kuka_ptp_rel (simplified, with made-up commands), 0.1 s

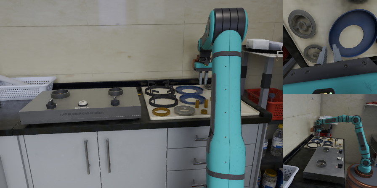R joints 15 18 88 0 74 -15, 803 -198 57, 0 1 -100, 0 100 1, 20. Camera -461 302 402, 95 -9 -30, -10 -99 -2

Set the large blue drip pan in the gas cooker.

; hold
